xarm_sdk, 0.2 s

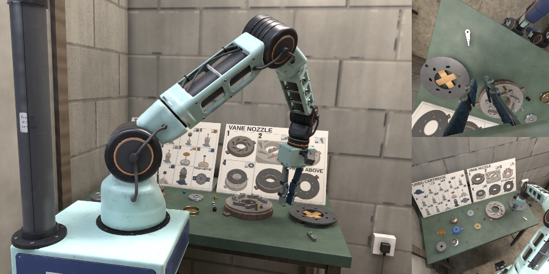R 448 -356 84, 9 9 -99, -59 81 2, 21. Base. Camera -580 -229 452, 98 14 -17, 14 -99 4
arm.set_servo_cartesian([447.8, -356.2, 83.6, 178.7, 7.3, -144.3])
arm.set_gripper_position(130)
base.move(0.0, 0.0, 0.0)

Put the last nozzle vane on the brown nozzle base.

arm.set_servo_cartesian([404.3, -389.7, 72.0, 179.0, 3.2, -150.7])
